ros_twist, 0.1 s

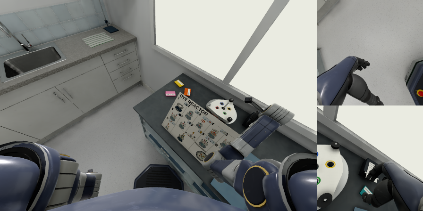R 409 -520 1003, 0 0 -100, 60 -80 0, 37, tips 15 21 124, 24 72 125, 7 74 125, -10 40 66, -21 39 59. L 29 467 594, -38 -44 -81, -38 -73 57, 96, tips 15 12 123, 21 -106 124, 4 -106 125, -13 -107 122, -28 -104 102. Base. Camera 104 3 1570, 57 2 -82, 4 -100 0

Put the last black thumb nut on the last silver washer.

right_twist: {linear: {x: -0.230, y: -0.056, z: -0.029}, angular: {x: 0.02, y: -0.08, z: -0.34}}
right_gripper: {position: 0.037}
right_thumb: {thumb_x: 0.000, thumb_y: 0.000, thumb_z: 0.000}
right_index: {index_x: 0.000, index_y: 0.000, index_z: 0.000}
right_middle: {middle_x: 0.000, middle_y: 0.000, middle_z: 0.000}
right_ring: {ring_x: 0.000, ring_y: 0.000, ring_z: 0.000}
right_little: {little_x: 0.000, little_y: 0.000, little_z: 0.000}
left_twist: {linear: {x: 0.000, y: 0.000, z: 0.000}, angular: {x: 0.00, y: 0.00, z: 0.00}}
left_gripper: {position: 0.096}
left_thumb: {thumb_x: 0.000, thumb_y: 0.000, thumb_z: 0.000}
left_index: {index_x: 0.000, index_y: 0.000, index_z: 0.000}
left_middle: {middle_x: 0.000, middle_y: 0.000, middle_z: 0.000}
left_ring: {ring_x: 0.000, ring_y: 0.000, ring_z: 0.000}
left_little: {little_x: 0.000, little_y: 0.000, little_z: 0.000}
cmd_vel: {linear: {x: 0.000, y: 0.000}, angular: {z: 0.00}}
